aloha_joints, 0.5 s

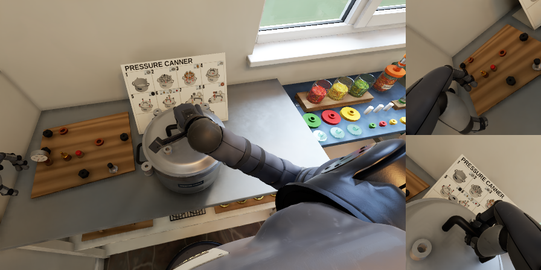R joints 10 26 -33 135 -12 -91 46, 470 -167 236, 28 -6 -96, 94 -16 29, 0, tips 18 41 123, 21 53 125, 4 45 123, -13 46 121, -27 52 109. L joints 24 50 -21 107 49 -71 12, 547 303 221, 0 0 -100, -96 28 0, 58, tips 15 -10 125, 24 -83 125, 6 -83 126, -10 -40 66, -21 -39 59. Torso joints 886. Base. Head -30 55. Camera 115 -36 726, 50 -29 -82, -50 -87 0
[0.425, 0.870, -0.373, 1.870, 0.856, -1.239, 0.213, 0.61, 0.015, -0.010, 0.125, 0.024, -0.083, 0.125, 0.006, -0.083, 0.126, -0.010, -0.040, 0.066, -0.021, -0.039, 0.059, 0.182, 0.445, -0.576, 2.348, -0.214, -1.596, 0.809, 0.00, 0.018, 0.041, 0.123, 0.021, 0.053, 0.125, 0.004, 0.045, 0.123, -0.013, 0.046, 0.121, -0.027, 0.052, 0.109, 0.886, 0.000, 0.000, 0.000, -0.521, 0.959]

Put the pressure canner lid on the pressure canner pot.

[0.419, 0.874, -0.369, 1.877, 0.857, -1.237, 0.215, 0.61, 0.015, -0.009, 0.125, 0.024, -0.084, 0.125, 0.006, -0.083, 0.126, -0.010, -0.040, 0.066, -0.021, -0.039, 0.059, 0.133, 0.454, -0.588, 2.318, -0.250, -1.527, 0.838, 0.00, 0.021, 0.078, 0.100, 0.019, 0.030, 0.114, 0.005, 0.039, 0.119, -0.012, 0.042, 0.119, -0.026, 0.051, 0.108, 0.886, 0.000, 0.000, 0.000, -0.518, 0.959]
